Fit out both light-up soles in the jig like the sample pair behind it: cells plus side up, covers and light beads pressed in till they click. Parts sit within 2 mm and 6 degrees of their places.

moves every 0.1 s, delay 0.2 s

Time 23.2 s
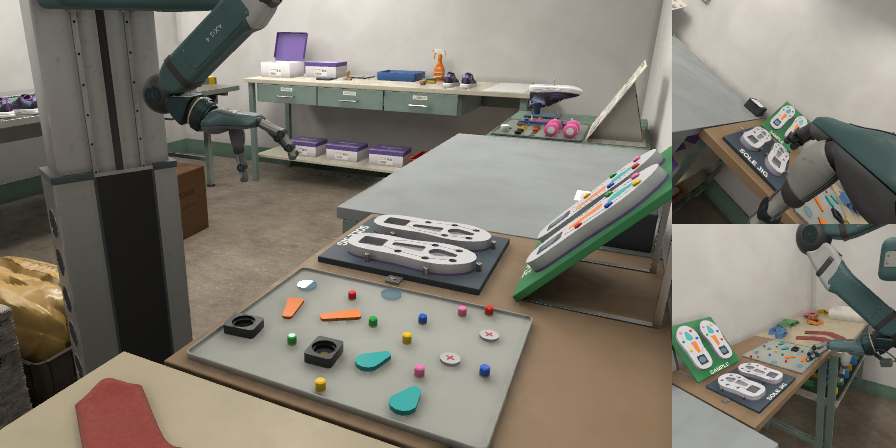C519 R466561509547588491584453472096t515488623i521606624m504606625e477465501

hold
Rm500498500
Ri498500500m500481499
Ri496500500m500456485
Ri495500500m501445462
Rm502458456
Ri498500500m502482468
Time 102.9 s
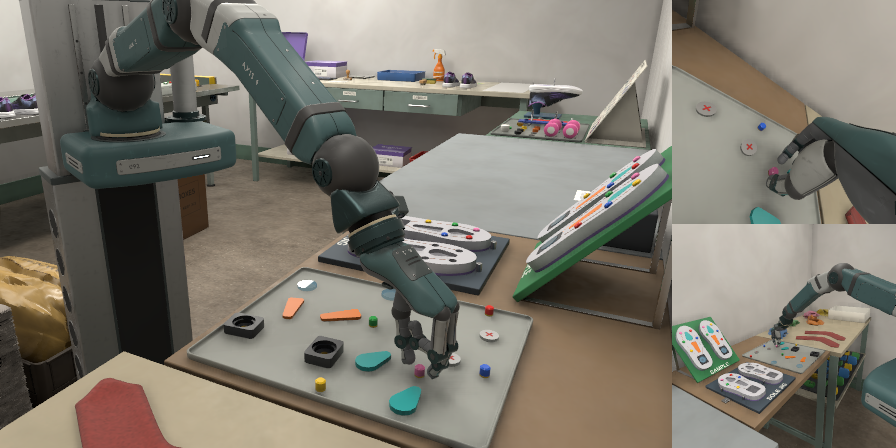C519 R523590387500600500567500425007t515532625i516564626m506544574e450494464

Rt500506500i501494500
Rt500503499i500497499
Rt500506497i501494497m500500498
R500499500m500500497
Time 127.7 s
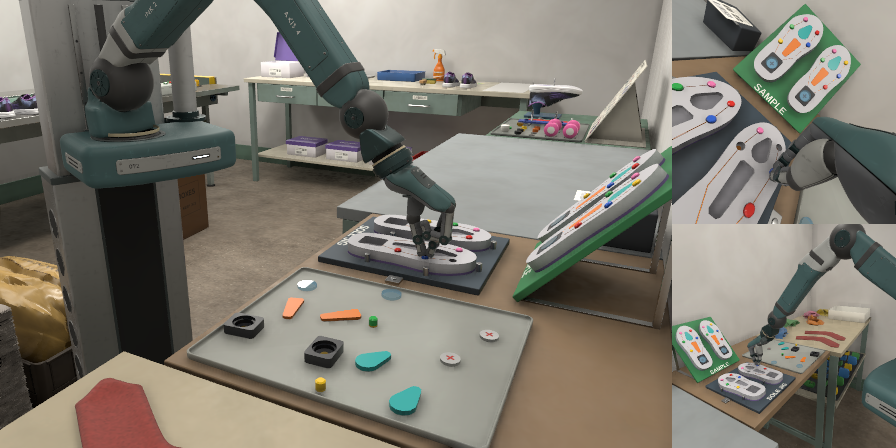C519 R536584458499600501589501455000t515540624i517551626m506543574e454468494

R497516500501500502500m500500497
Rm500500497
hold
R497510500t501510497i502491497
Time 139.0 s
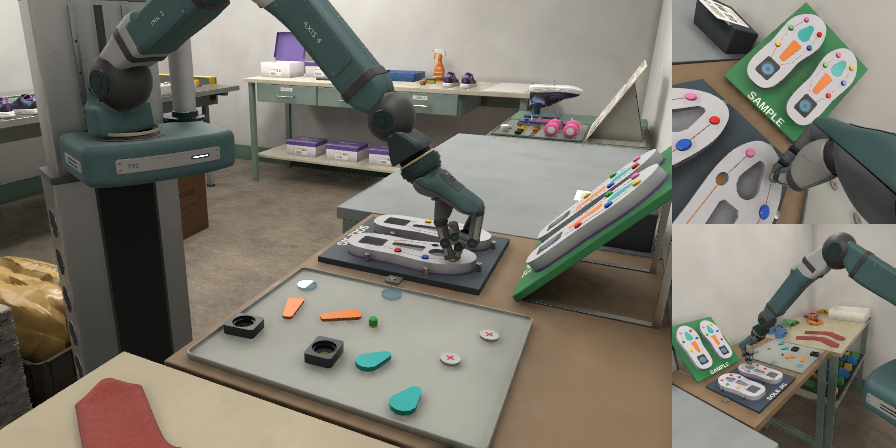C519 R546584455499600501590501456000t515539625i517550625m506544570e459474493

R489494489500502501500t500493500i498515502m500500503
R476490474500506500500t500491499i498516501m500500503
R466490462500509499500t500492500i498517500
R462496457500510499500i499506498
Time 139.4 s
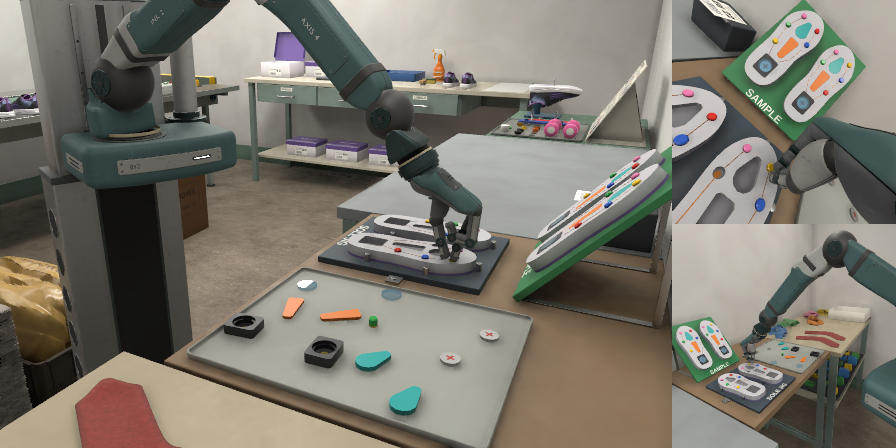C519 R542582450498600501588502453002t515534624i515559627m506544573e456472492

R461499455499510500500i500501499
R460500454499510500500
R460500454499510499500
R460502455499511499500
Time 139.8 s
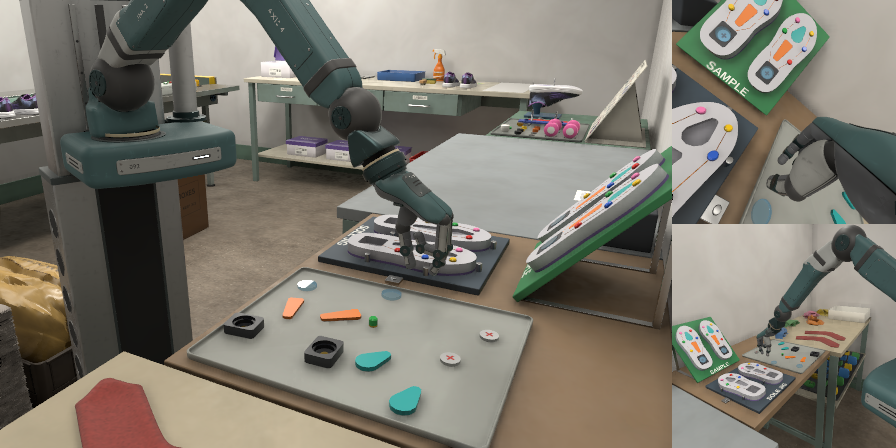C519 R527581433499600501580501441010t515529624i515565626m506544574e449468485

R466506461500509500500
R475512471500506500500
R484513483500504500500
R492507492
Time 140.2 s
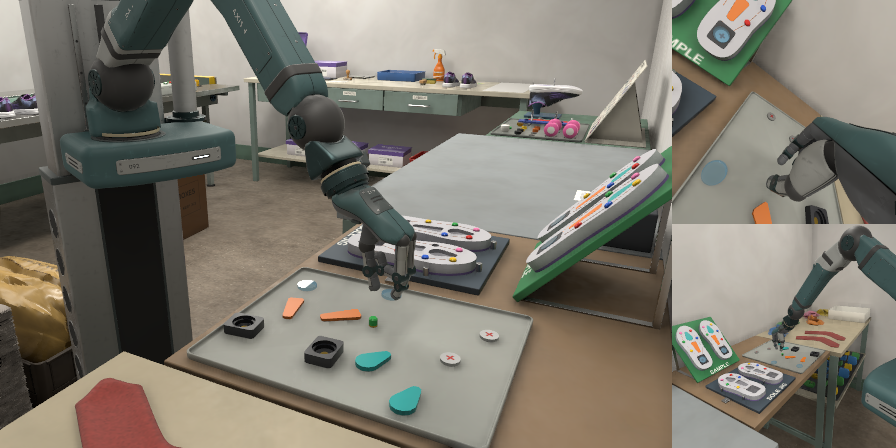C519 R513583418500600501572500431010t515529624i515564626m506544574e444469478

R497502497
hold
hold
hold
R499505500
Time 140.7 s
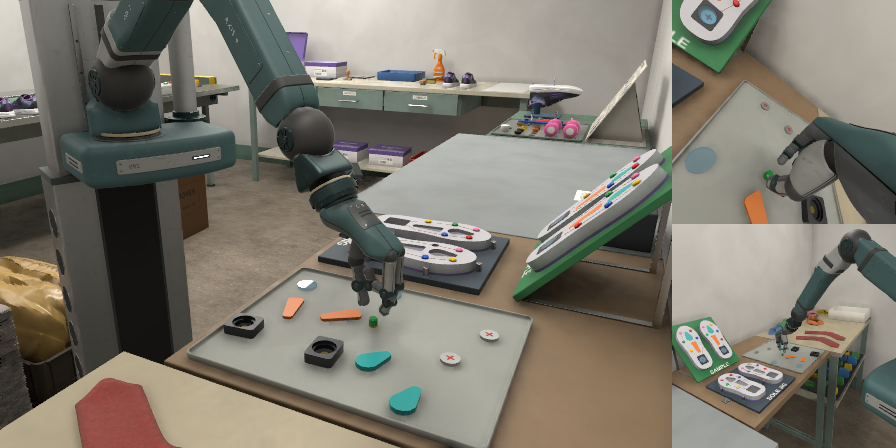C519 R512585416500600500571500429010t515529624i515564626m506544574e444470477

R499510500
R500514500
R500512500
R500508500
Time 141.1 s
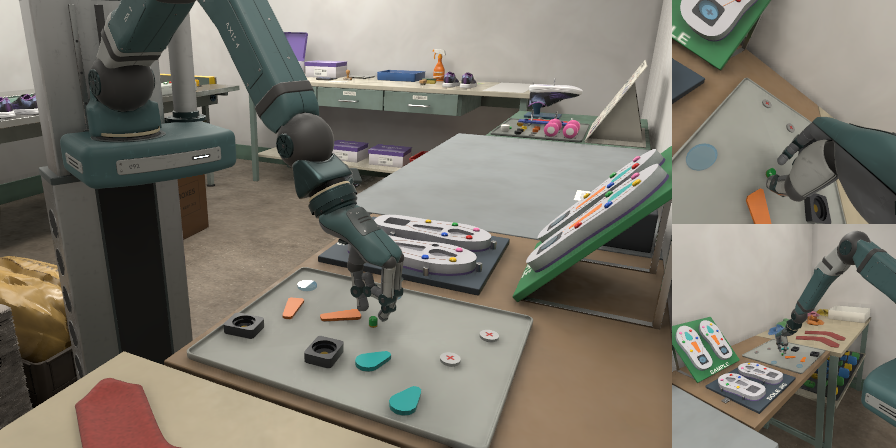C519 R511588416500600500571500429010t515529624i515564626m506544574e445472476

hold
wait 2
Rt500506500i500494500
hold
Rt500506500i501493500
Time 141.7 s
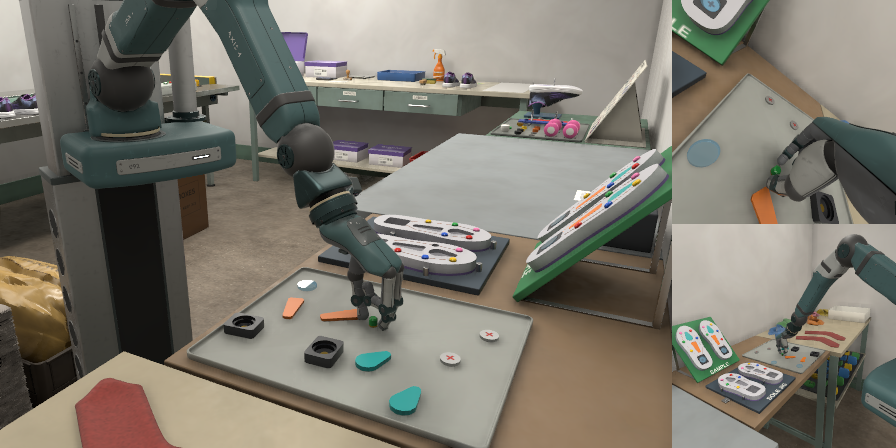C519 R511590416500600500571500429009t515529625i515564626m506544574e446473475

Rt500505500i501493500
Rt500502499i500497499
Rt501505498i501494497m500500498
Rt501506498m500500497
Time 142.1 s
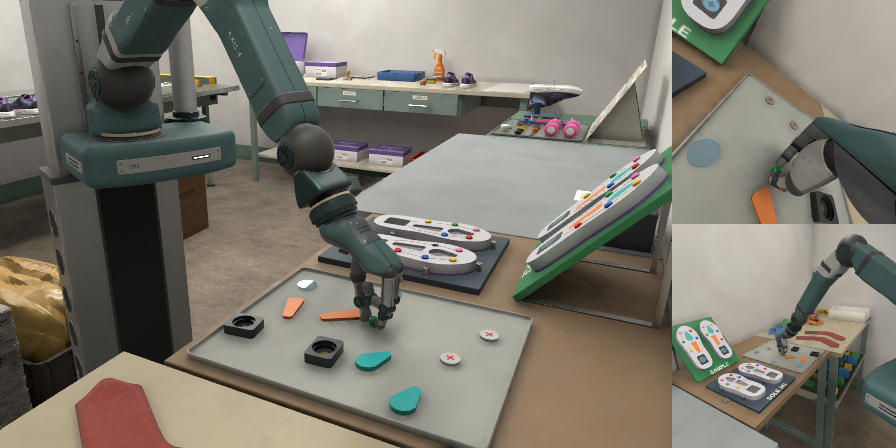C519 R511590416500600500571500429001t515534625i516558627m506544574e446473475

Rt501508498i501493498m500500497
Rm500500497
hold
Rt500506498m500500497
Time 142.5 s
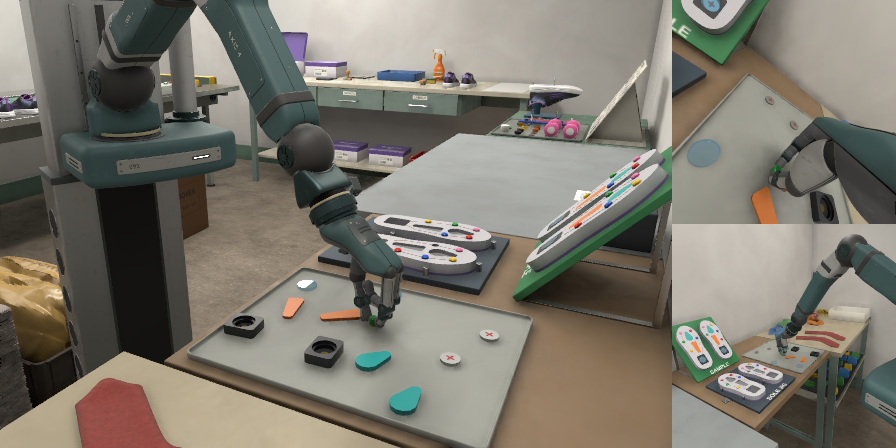C519 R511590416500600500571500429001t515535624i516558626m506544572e446473475

R500493501
R501482502500499500500m500500497
R506475511500497500500
R514476525500495500500
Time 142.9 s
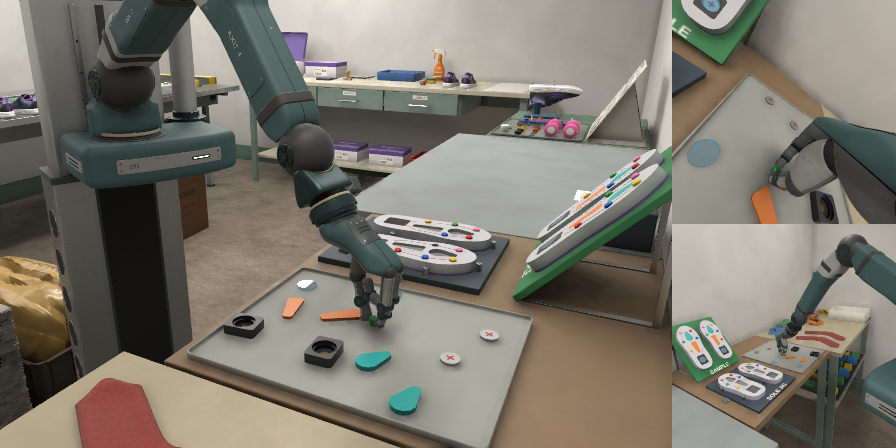C519 R512589416500600500571500430001t515535624i516557626m506544569e445471476

R521483539500492500500
R526491547500490500500
R528497551500489500500
R529500552500489500500
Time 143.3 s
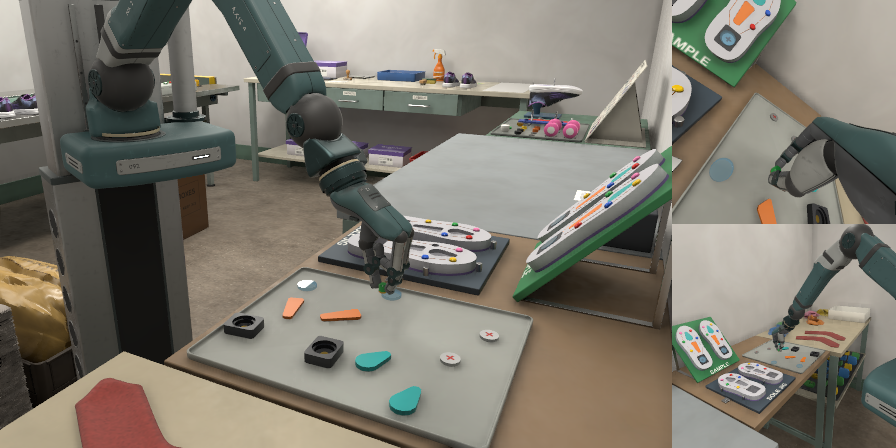C519 R517580427500600500577500436001t515535624i516557626m506544567e445466484

R529501553501489500500
R529500553501489500500
R529500552501489500500
R529500552500489500500
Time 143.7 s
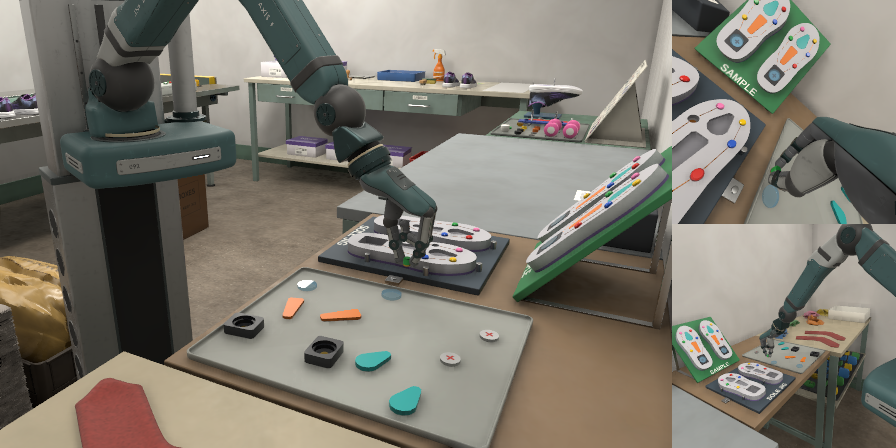C519 R529580448500600500586500448001t515535624i516557626m506544567e450465493

R526502547500491499500
R520504538500493499500
R513505525501495500500
R506503512
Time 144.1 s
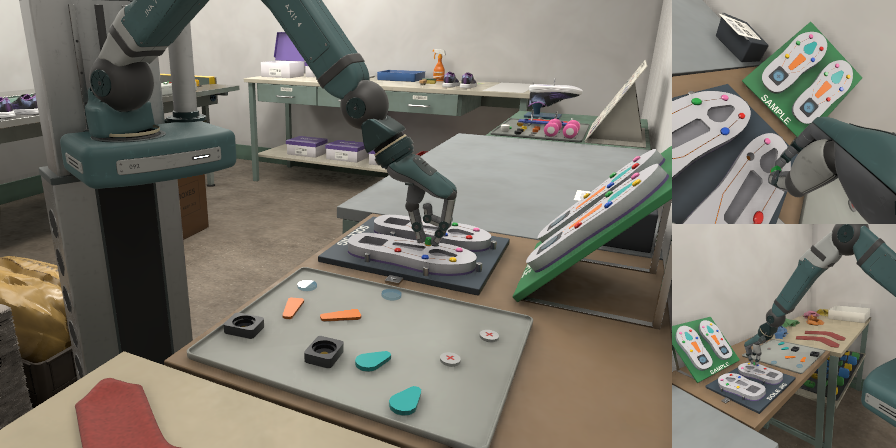C519 R539581467500600500592500461001t515535624i516557626m506544567e454466500

hold
hold
hold
hold
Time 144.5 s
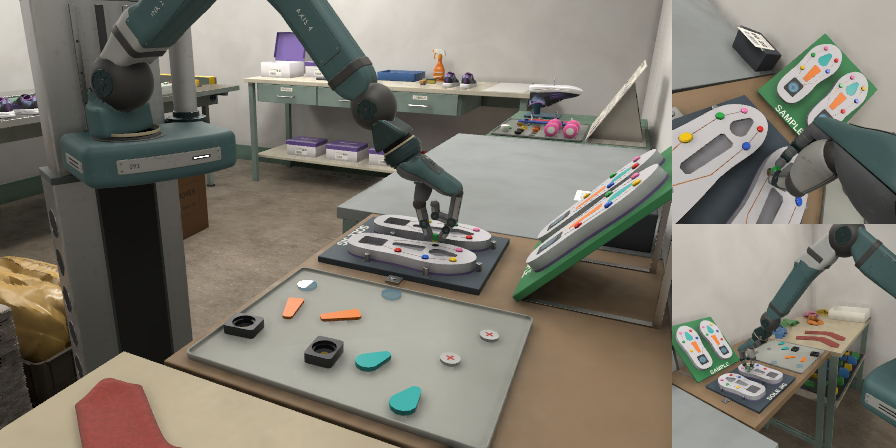C519 R542582472500600500593500464001t515535624i516557626m506544567e455466501

R501502500
R501504500
R501504500
R500503500
R499503500
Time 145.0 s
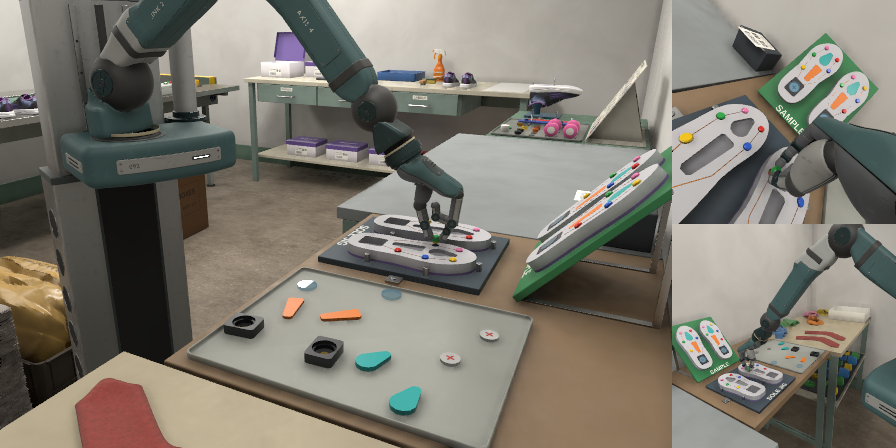C519 R542583472500600500593500464001t515535624i516557626m506544567e456467501

R499504499
R500503499
hold
R500501500500500500500
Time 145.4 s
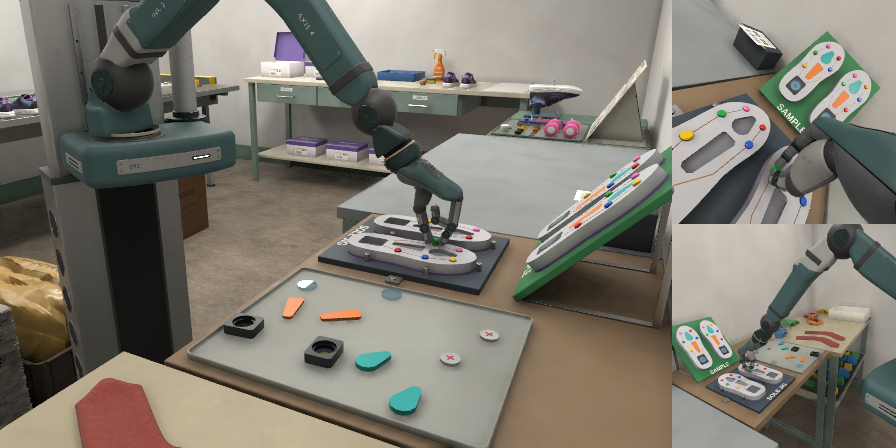C519 R542584472500600500593500464001t515535624i516557626m506544567e457468500

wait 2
Rt500503499i500497499
Rt500499500i500499500
Rt500498500i500502500
Rt500497500i499504500
hold
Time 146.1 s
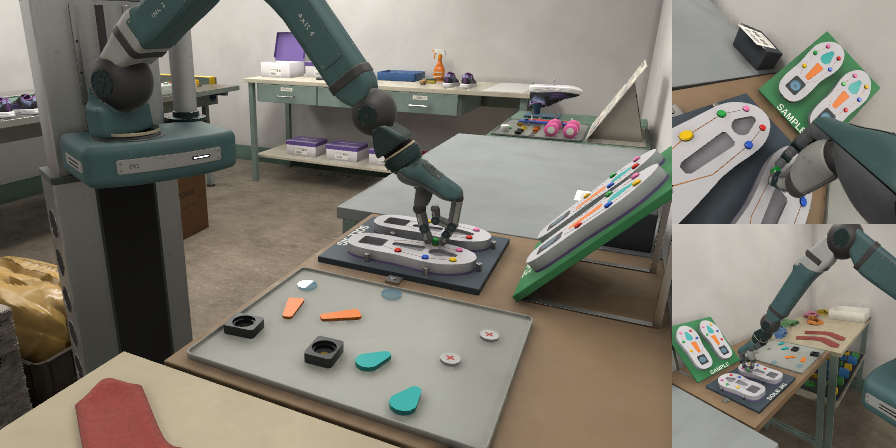C519 R542584472500600500593500464002t515533625i516557626m506544567e457468500

hold
Ri499504500
Rt500499500
hold
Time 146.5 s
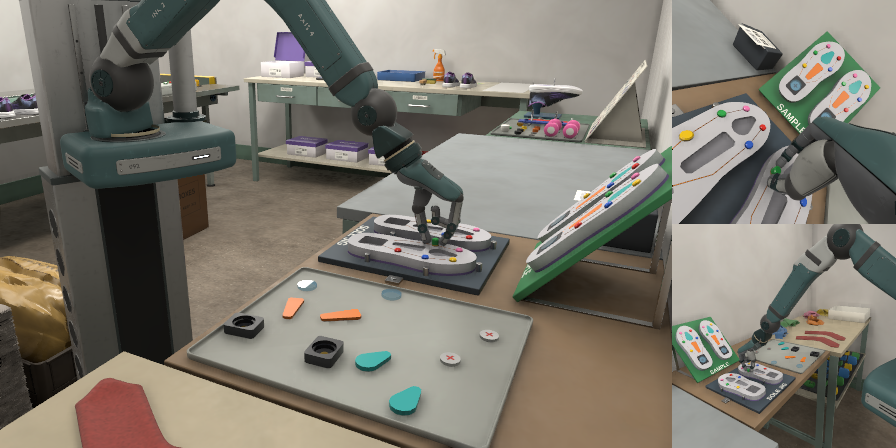C519 R542584472500600500593500464005t515531624i516559625m506544567e457468500

Ri500503501
R500499500t501499500
R500495500
R500494500t500501500
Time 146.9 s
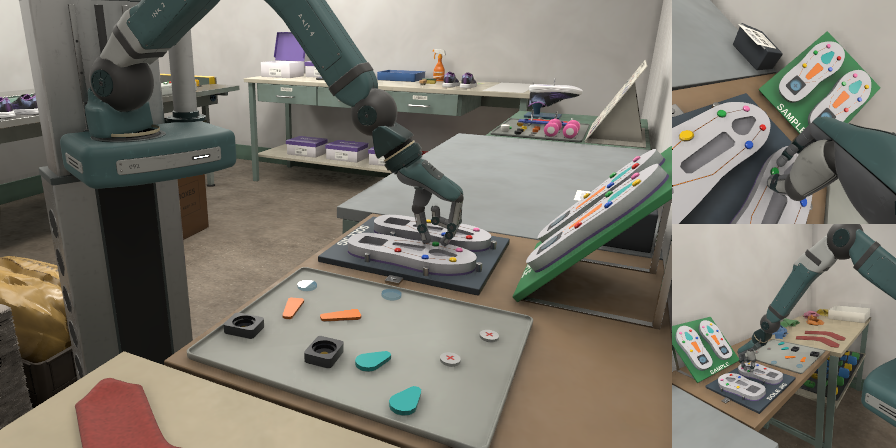C519 R542584472500600500593500464007t515530624i516562626m506544567e457468500

Rm500500502
Ri500499500
Rt500501500m500500502
R500499500m500500502
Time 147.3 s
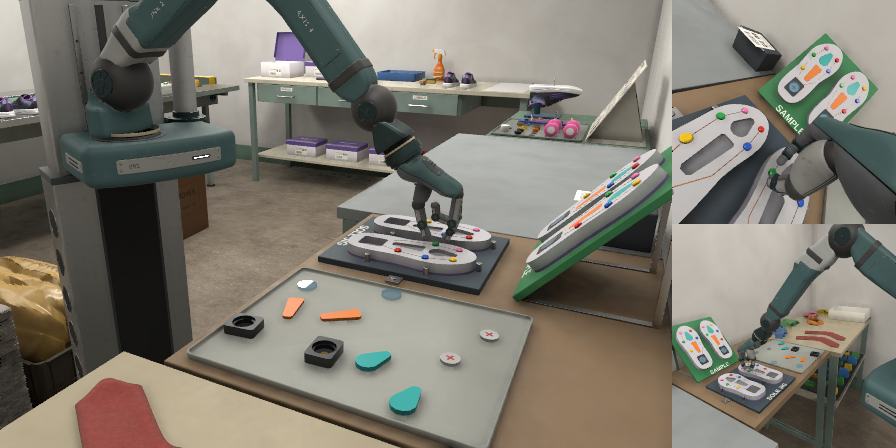C519 R542582472500600500593500464007t515531624i516562626m506544569e456467501

Rm500500502
Rm500500502
R500499500m500500502
Rm500500502
Rm500500502
Rm500500502
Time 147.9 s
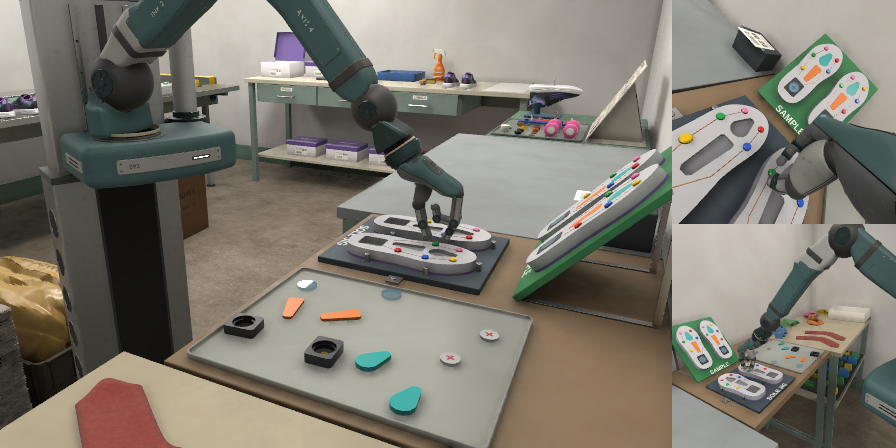C519 R542582472500600500593500464006t515531624i516562626m506544571e456467501

Rm500500502
Rt500505500i500493500
hold
Rt500505500i501492499
Rt500505500i501493499
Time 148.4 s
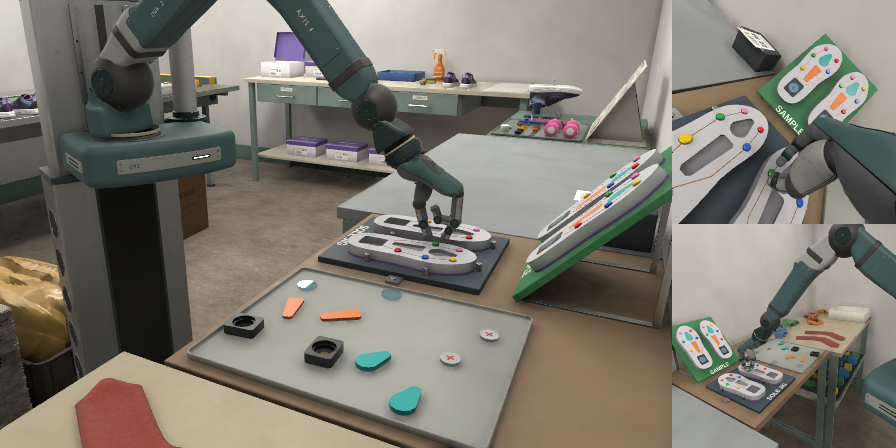C519 R542582472500600500593500464001t515535624i516557626m506544574e456467501

Rt500504500
R500500499500500501500t500504500
R500502499501500502500t500505500
R500506499501500502500t500504498i501495498
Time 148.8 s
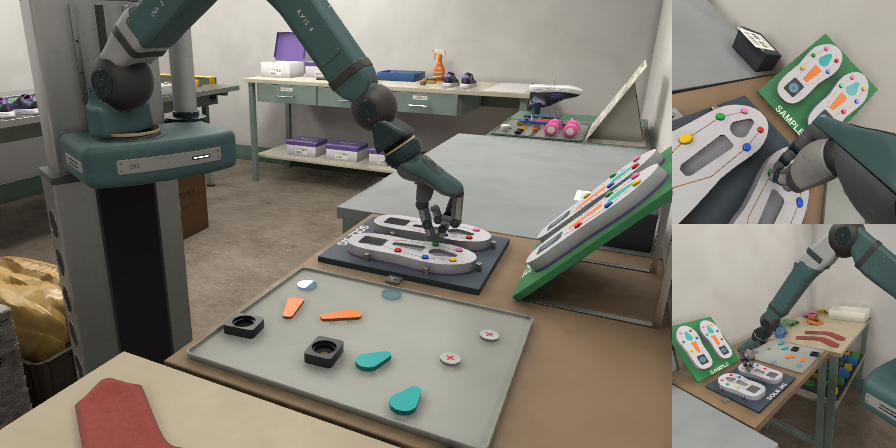C519 R542582472499600500593501464000t515539625i517552626m506544574e456467501

R499511500t500505498m500500497
R499513500
R498515500t501509497i502492497m500500497
R498516500t501513496i502487496m500500497
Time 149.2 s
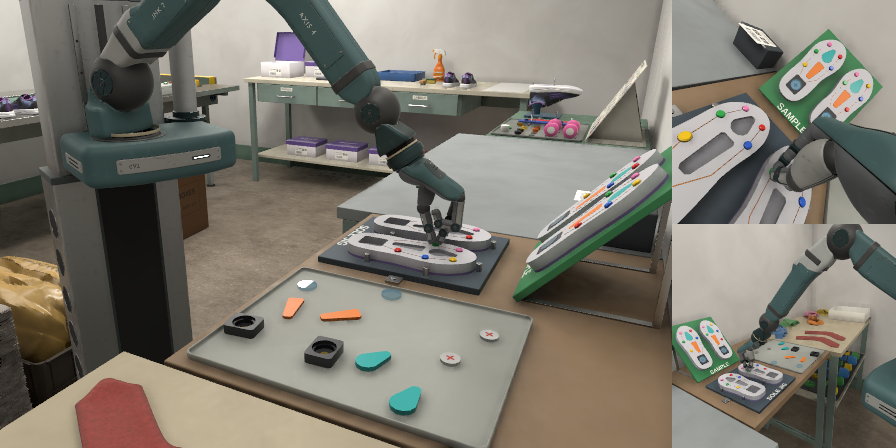C519 R542584471498600501593502464000t515540624i517551625m506544572e457468500

Rm500500497
Rm500500497
Rm500500497
R497513500t502512496i502489496
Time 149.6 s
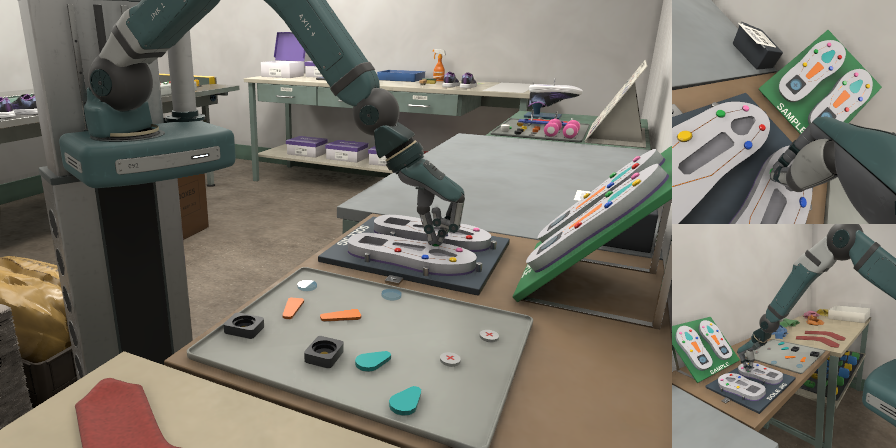C519 R542584471499600501593501464000t515540624i517549625m506544568e457469500

R497505500t501501499i500501500m500500501
R496497497501501501500t500479502i498524503m500500505
R488491484501504502500t500464500i498537501m500500506
R479488470501506502500t500466500i498542499m500500506
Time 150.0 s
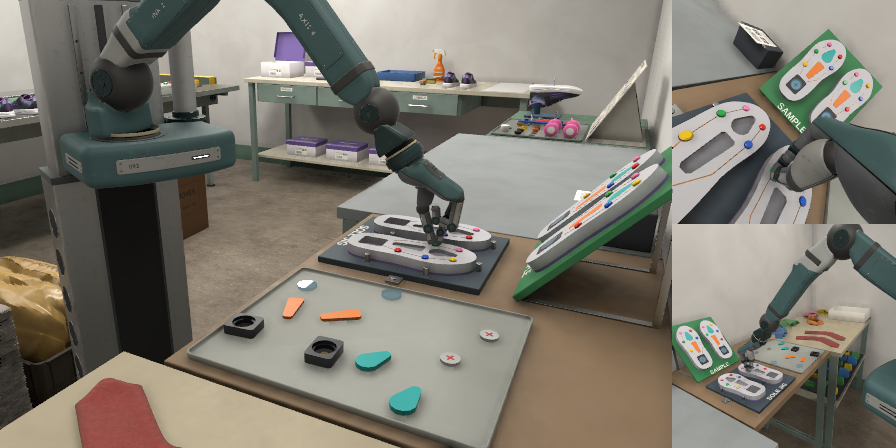C519 R542583471498600501593503463000t515536625i517552626m506544569e456468500

R473492460501508503500i500526496
R471497456501510503500i500511498
R470500454502510503500
R469500454501510503500i500499500
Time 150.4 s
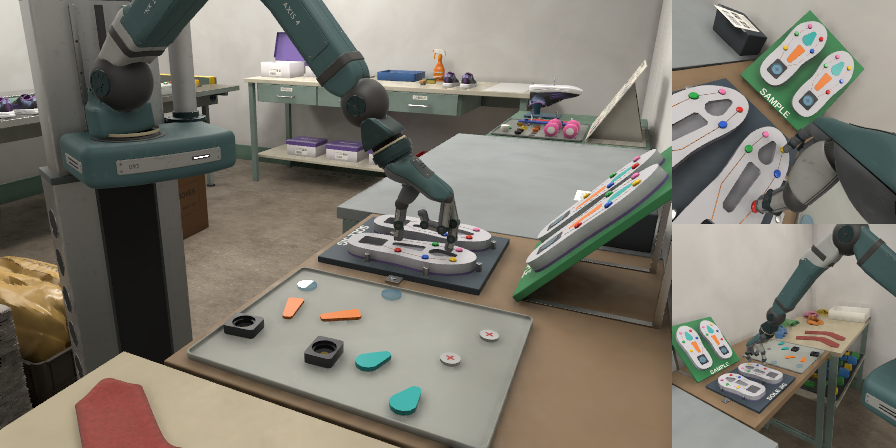C519 R532580457494600503588506453049t515503625i515592625m506544574e451465495

R468500454501510503500i500499500
R469499454502511503500
R469500454502511503500
R469500453502510502500
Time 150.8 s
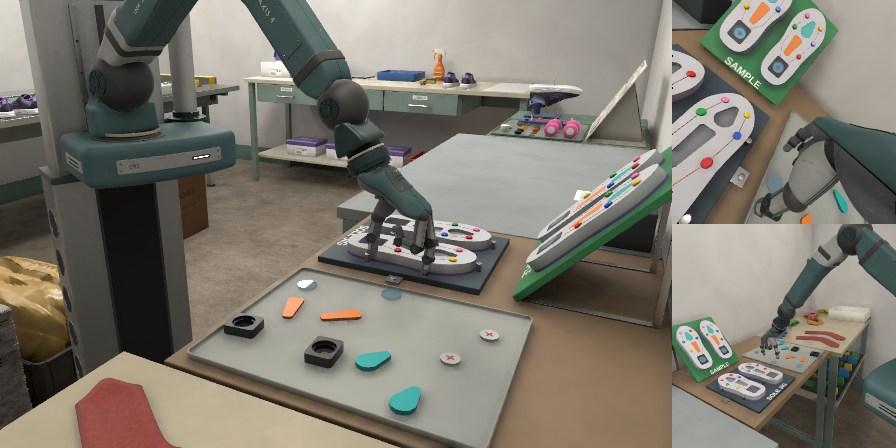C519 R520580439491599507580511441050t515502625i515591625m506544574e447465487

R468500453501510502500
R468500454502510502500
R469501455502510503500
R470502456502509502500
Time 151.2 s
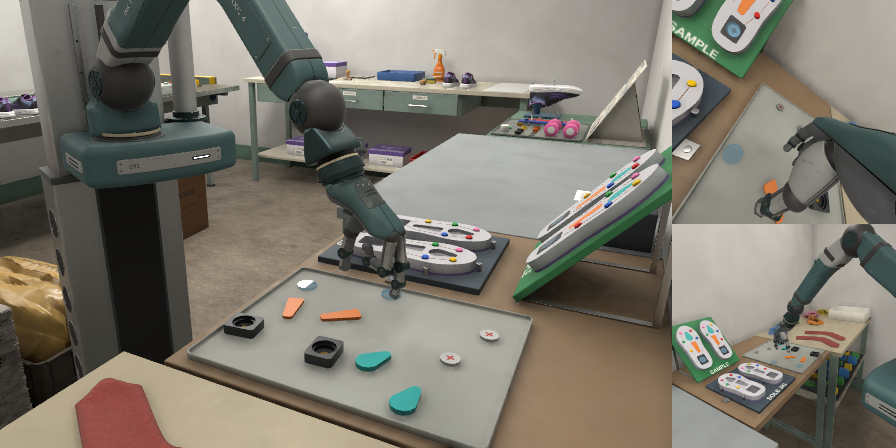C519 R507580421489599511570515430050t515502625i515591625m506544574e442467479

R476506464501507502500
R482508475501505501500
R490506487
hold
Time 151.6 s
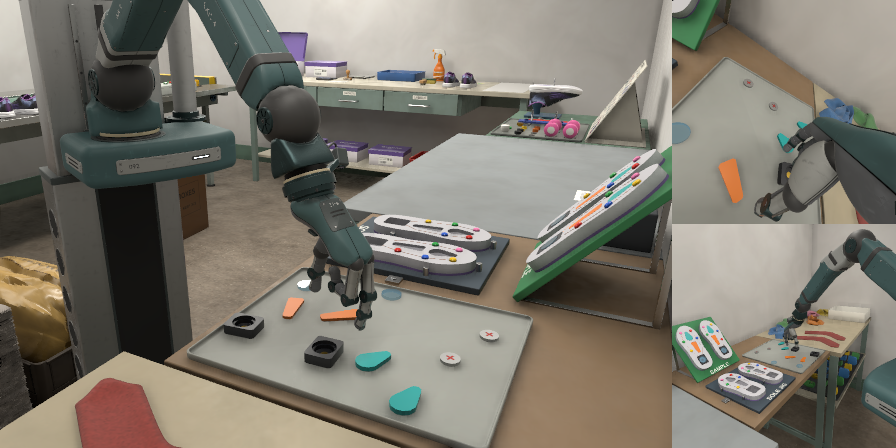C519 R498582406488598515562519424050t515502625i515591625m506544575e439471472

R499500499
hold
hold
hold
hold
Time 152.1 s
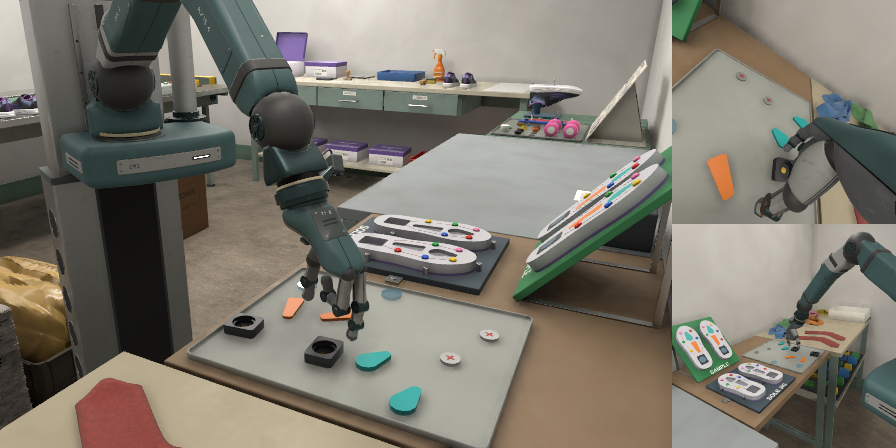C519 R497583405488598515561519423050t515502625i515591625m506544575e439471471

R500501500
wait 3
R500505500
R500510500
R499513501
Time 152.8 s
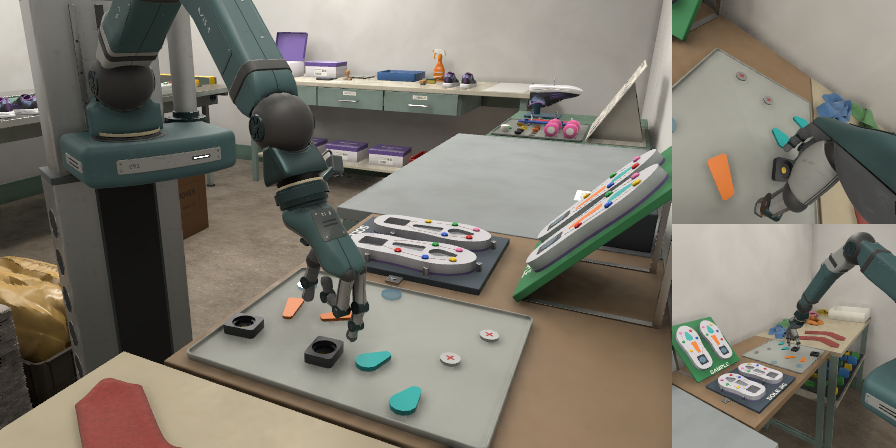C519 R497584405488598515561519423050t515502625i515591625m506544575e439472471

R499511501
R499508502
R498504503
R494502508
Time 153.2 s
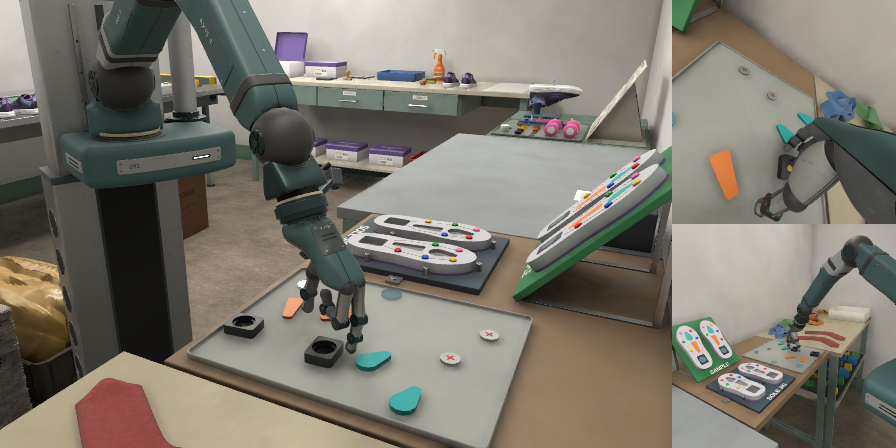C519 R497588406488598515561519423050t515502625i515591625m506544575e440474470

R490500513
R486500514
R486500512
R490500507
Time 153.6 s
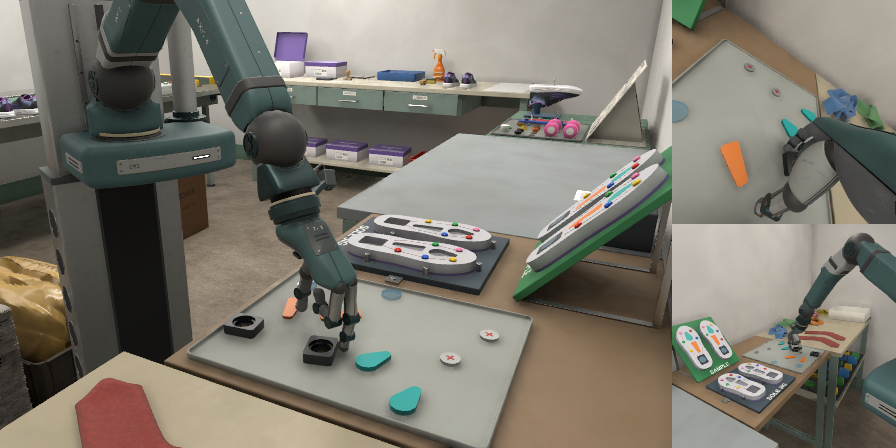C519 R493589410488598515562519423050t515502625i515591625m506544575e439471472

R496499503
R500494500
R501489499
R501491499
